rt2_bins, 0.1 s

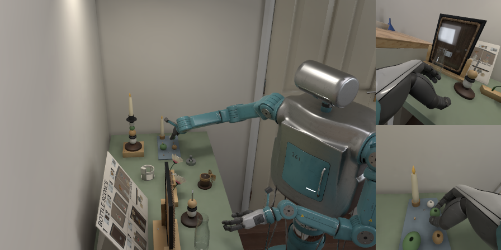R 248 -744 65, 23 -47 -85, -89 -46 1, 11, tips 15 29 124, 16 65 125, 6 44 70. L 444 -91 66, 29 -82 -49, -96 -26 -12, 54, tips 15 -12 124, 21 -81 125, 4 -81 125. Base. Camera 1235 632 1068, -54 -69 -48, -79 61 2

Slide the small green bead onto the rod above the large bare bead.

0 139 139 137 128 128 144 255 128 128 128 128 128 128 128 128 127 128 128 128 128 128 128 112 128 128 128 128 128 128 128 128 128 128 128 128
